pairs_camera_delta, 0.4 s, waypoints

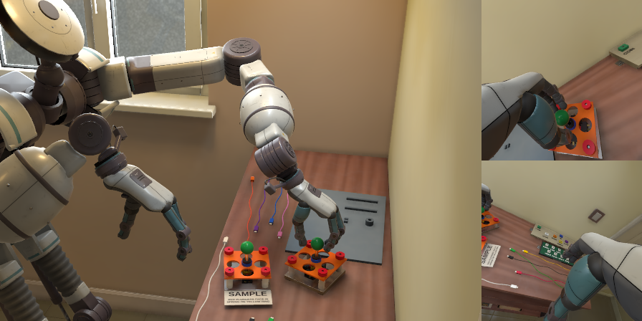R -177 162 1322, -1 89 45, 92 19 -35, 119, tips 21 -14 152, 30 130 154, 6 130 155. L 196 211 1692, -1 90 44, -98 -9 17, 44, tips 22 -26 153, 34 -90 155, 9 -90 155. Base. Camera 1059, 1 -89 -45

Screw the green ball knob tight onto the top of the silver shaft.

R: position x=+0 y=+0 z=+0 rotation rx=+0.1 ry=+0.0 rz=+0.0 | L: position x=+0 y=+2 z=-2 rotation rx=+1.2 ry=-37.9 rz=-19.5 grip=-1 thumb thumb_x=+0 thumb_y=+1 thumb_z=+0 index index_x=+0 index_y=+0 index_z=+0 middle middle_x=+0 middle_y=+0 middle_z=+0
